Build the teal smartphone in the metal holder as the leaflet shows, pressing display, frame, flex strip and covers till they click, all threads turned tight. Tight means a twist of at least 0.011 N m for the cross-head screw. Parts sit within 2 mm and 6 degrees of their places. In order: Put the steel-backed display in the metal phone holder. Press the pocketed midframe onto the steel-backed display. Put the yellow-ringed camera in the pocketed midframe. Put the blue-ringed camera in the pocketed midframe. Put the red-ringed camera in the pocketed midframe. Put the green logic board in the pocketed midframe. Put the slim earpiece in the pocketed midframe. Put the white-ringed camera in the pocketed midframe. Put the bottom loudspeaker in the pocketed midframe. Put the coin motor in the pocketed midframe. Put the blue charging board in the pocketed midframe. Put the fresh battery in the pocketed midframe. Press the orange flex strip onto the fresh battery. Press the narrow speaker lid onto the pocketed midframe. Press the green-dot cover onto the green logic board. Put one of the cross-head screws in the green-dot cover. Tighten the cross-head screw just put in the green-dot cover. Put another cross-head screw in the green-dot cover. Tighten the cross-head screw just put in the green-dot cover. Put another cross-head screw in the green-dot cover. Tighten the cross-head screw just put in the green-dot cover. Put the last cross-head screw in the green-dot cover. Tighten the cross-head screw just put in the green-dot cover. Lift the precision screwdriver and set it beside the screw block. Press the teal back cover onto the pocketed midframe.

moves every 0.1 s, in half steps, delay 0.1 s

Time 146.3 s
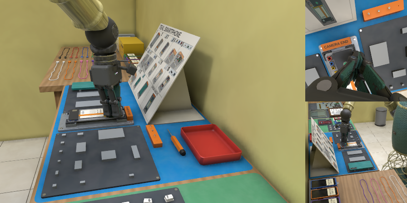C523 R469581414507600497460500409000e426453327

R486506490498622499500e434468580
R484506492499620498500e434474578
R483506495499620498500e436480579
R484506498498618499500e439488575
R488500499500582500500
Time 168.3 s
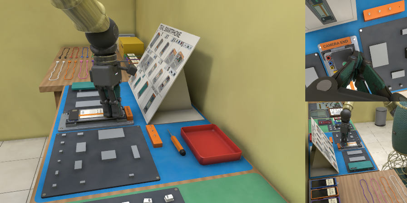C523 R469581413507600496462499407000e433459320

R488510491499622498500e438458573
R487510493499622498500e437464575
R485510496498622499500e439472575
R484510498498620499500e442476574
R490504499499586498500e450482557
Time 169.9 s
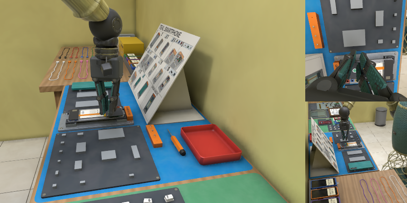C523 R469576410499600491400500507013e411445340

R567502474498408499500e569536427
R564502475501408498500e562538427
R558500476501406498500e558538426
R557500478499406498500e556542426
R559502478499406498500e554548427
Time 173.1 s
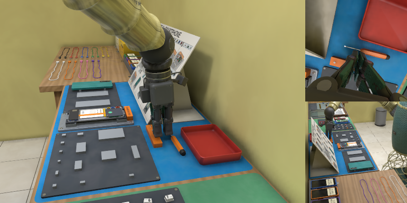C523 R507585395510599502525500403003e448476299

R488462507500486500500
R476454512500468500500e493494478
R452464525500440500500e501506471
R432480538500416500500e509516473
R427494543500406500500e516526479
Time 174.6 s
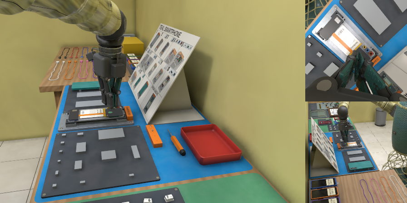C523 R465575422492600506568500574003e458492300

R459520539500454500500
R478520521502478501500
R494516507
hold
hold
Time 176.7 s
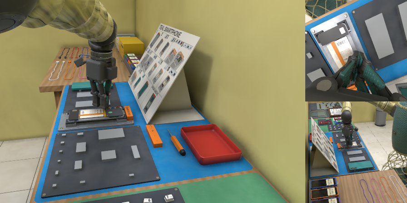C523 R458580429491600504544501590000e460496309

R500496500500500500507
Re505508497
R500500500
hold
hold
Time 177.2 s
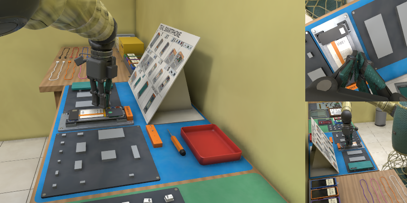C523 R458579429491600504544501590004e461497309

R502500501
R505500497498500499495
hold
hold
R500504500
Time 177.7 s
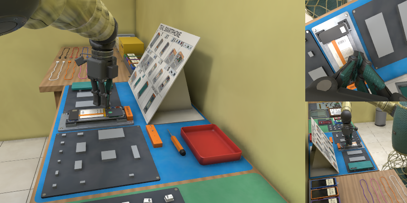C523 R459579428491600503544501590000e461497309

R500512500501502498500
R503514505501532498500
R508508510500576500500e488472507
R512508511499602502500e481462510
R514508510499608502500e476454514
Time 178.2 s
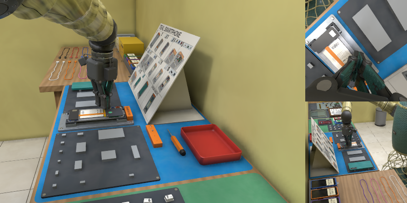C523 R460580430494600506573501568000e459494310

R515508506498608499500e470448519
R514506502498608499500e468446521
R515506500500610500500e464444526
R515506498500610500500e459440531
R514506495498608499500e456440536
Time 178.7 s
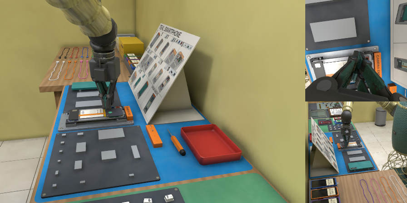C523 R464581431501600508596501473000e451479315

R511506490498610499500e450438543
R509506488499614498500e444436548
R505506487499616498500e438438554
R504506485498618499500e435442560
R500506485500620500500e432446563
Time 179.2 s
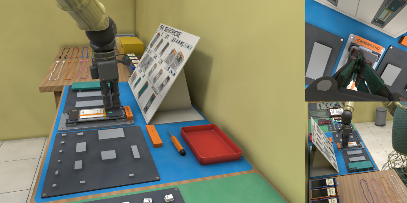C523 R467581427508600502524500403000e437463326

R496504484498620499500e431450567
R491504485498620499500e430456571
R489504487498620499500e430462571
R486504490498620499500e430470571
R484504492498620499500e432476571
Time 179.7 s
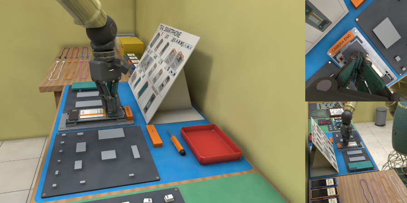C523 R466581423504600493423499436000e419451342

R483504495498620499500e434482570
R482504499498616499500e437486568
R487498501498580499500e455492546
R494492500498532499500
R498490499
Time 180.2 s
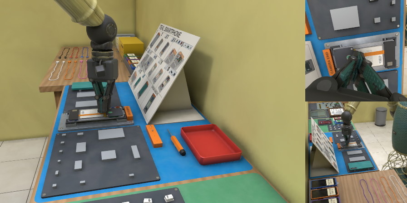C523 R462581422498600491402500522000e404446358

hold
hold
hold
R508500500500452500500
R515500500500402500500e553510446
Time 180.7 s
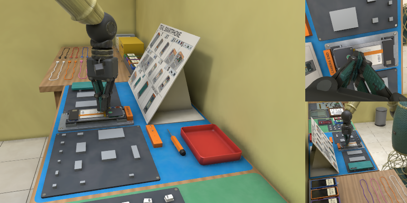C523 R462580422498600491402500518000e402446358

R518500501500382500500e567516433
R517500505500382500500e567522433
R513500512500382500500e567528435
R511502513500382500500e568532437
R509502515500382500500e568538437
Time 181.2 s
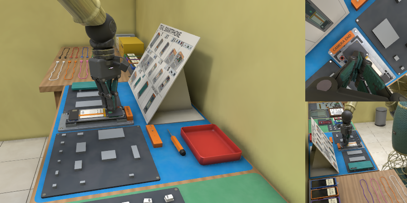C523 R466580424507600494440499420000e419450342

R504500516502382501500e568544437
R500500516502382501500e566550438
R496500515500382500500e565556442
R492502514500384500500e563560448
R490502514500388500500e558562453
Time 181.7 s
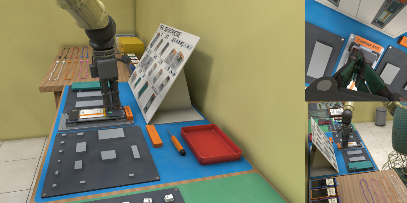C523 R467580428507600503546499411000e437463325

R489502512502390501500e552562458
R487502509502392501500e549562463
R484500504500392500500e543560468
R483500502500392500500e540562473
R484500500500392500500e537560477
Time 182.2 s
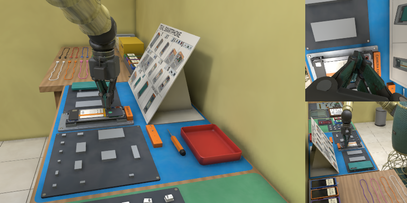C523 R463580431500600508600500494000e451479314

R486502496502392501500e534558482
R485502494502392501500e529554485
R486502490500394500500e526552488
R488500489500394500500e523548491
R493502488500392500500e520544495
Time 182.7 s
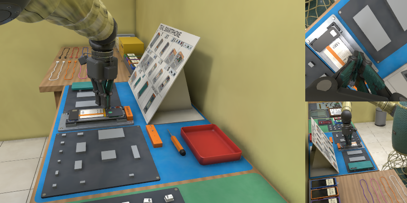C523 R459580429493600504558501582000e460495309

R495502486500396500500e517540496
R496506491499432502500
R499512498499480502500
R500510506500538500500
R503510513498584499500e488474505
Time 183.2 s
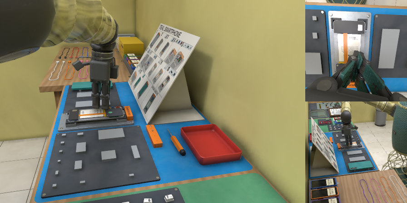C523 R459580427491600500506500600000e463503308

R507510514498604499500e485468509
R509508515500610500500e482460508
R512508511500612500500e479454509
R512508509499610502500e476452514
R514508508499610502500e471448517
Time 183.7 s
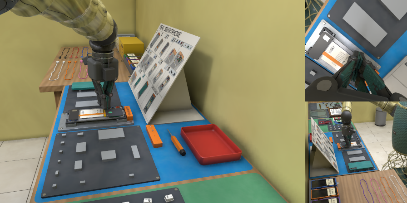C523 R461581430495600507585501552000e459493310

R514508504500610500500e468444521
R514508502501610498500e465442524
R515508498500610500500e461440529
R514508495500612500500e456440534
R512508493498612499500e452438541
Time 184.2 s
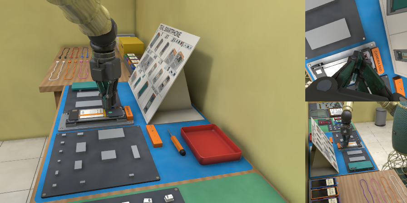C523 R465581430503600507589501455000e450478316

R509508490498614499500e447438546
R507506487501618498500e441438551
R504506486501620498500e436440556
R500506485500622500500e434444563
R498506485498622499500e433450567
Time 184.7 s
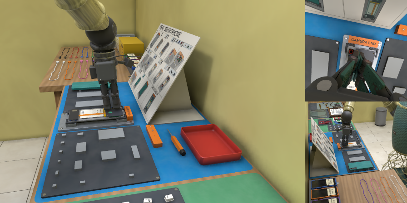C523 R467581426507600500503500400000e435461327

R493506486498622499500e431456569
R489506487499622498500e430460571
R486506490499622498500e432466571
R483506494498622499500e434474570
R483506495498620499500e434480570
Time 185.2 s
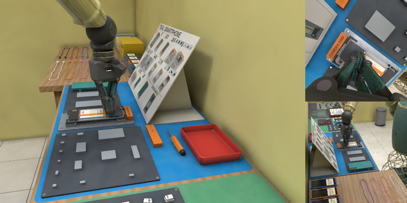C523 R465581423503600492411499454000e418450344

R484504500498618499500e437484568
R487500501500582500500
R496494501500534500500
R501492498
hold
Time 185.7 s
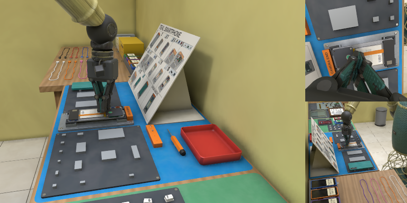C523 R462580422497600491402499522000e405446356

hold
hold
R509498498500452500500
R516496500500402500500e548512449
R518498503500382500500e562518436
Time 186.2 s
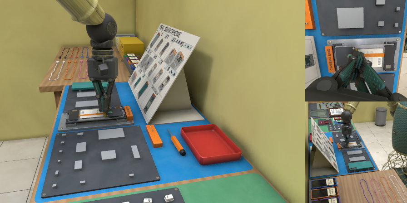C523 R463580422499600491400499497000e407446354

R517500505500382500500e565524434
R512500509500382500500e567528435
R511500513500382500500e566534437
R509502515500382500500e566540438
R504502516502382501500e566546438
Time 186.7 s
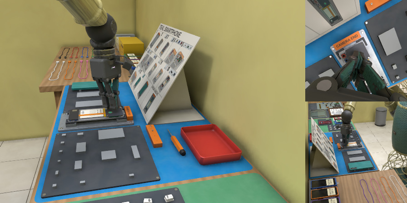C523 R467579425507600495459499409000e424453337

R500502516502382501500e565550440
R498502516500382500500e564556444
R494502517500384500500e561560450
R490500514502388501500e555562454
R487500511502390501500e550562457
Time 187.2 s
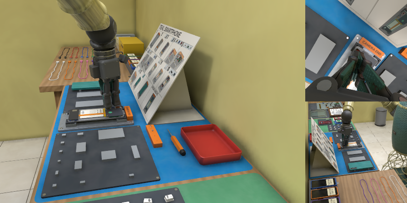C523 R466580429506600505563500423000e442467322

R485502509500390500500e546562465
R484502506500392500500e543560470
R483502502500394500500e540560473
R484502498500392500500e535558478
R485502496499392502500e532556481
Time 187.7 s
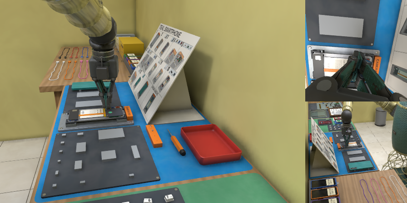C523 R462580431499600508599500514000e454484312

R485500494501392502500e529554485
R486500490502392501500e524550486
R488500489500392500500e521546491
R493500488500392500500e520546495
R495502486500398500500e517542496
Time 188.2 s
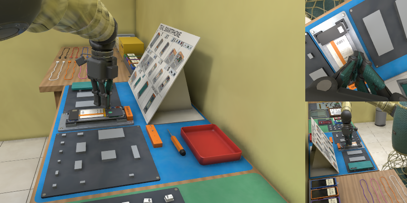C523 R459579428492600503540501592000e461498309

R497508489500434500500e511526499
R499514498500480500500
R500510508500534500500
R503508513500580500500e488472505
R504508516499600502500e486468507
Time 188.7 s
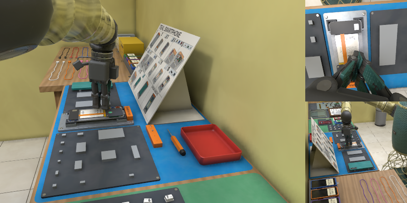C523 R459581427492600501520501598000e463502308

R509508515499604502500e483464508
R511508513500606500500e481460510
R513508512500608500500e478456513
R514508510500610500500e475450516
R517508506500610500500e470446519
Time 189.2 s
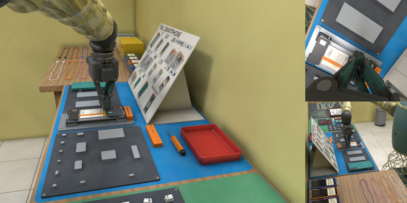C523 R461581430496600507593501538000e458491310

R516506502501610498500e467444523
R516506500501610498500e462442525
R515506498500610500500e458440533
R514506493500610500500e455440538
R513506491501610498500e452440541
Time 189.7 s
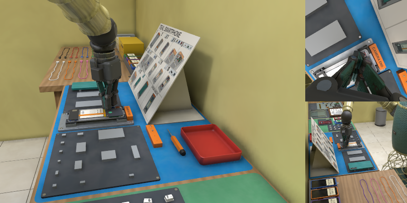C523 R465581430504600506581501441000e449476317

R509506488499612498500e447440546
R507506487499614498500e443442551
R504506486499616498500e440444557
R500506485501620498500e435446560
R496506484501620498500e432450563
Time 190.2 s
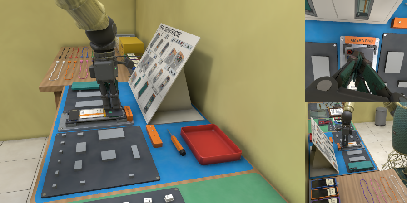C523 R467581426508600498489499401000e435461328

R491504485498622499500e431456567
R488504489498622499500e432462569
R486504492498622499500e432468569
R485504494498622499500e434474570
R484504498498620499500e435480568
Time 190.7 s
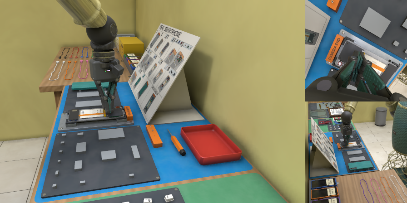C523 R464581422502600491406499467000e417450344

R485500500499598498500e447484554
R494494500499552498500e468490527
R500490500
hold
R500498500500502500500
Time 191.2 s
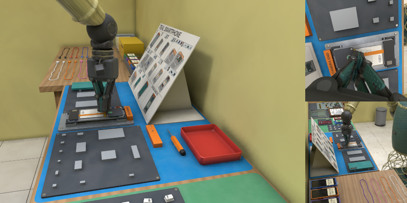C523 R462580422498600491402500522000e407446354

hold
hold
R506498500500450500500
R512498501500400500500e551514445
R518500503500382500500e565520434
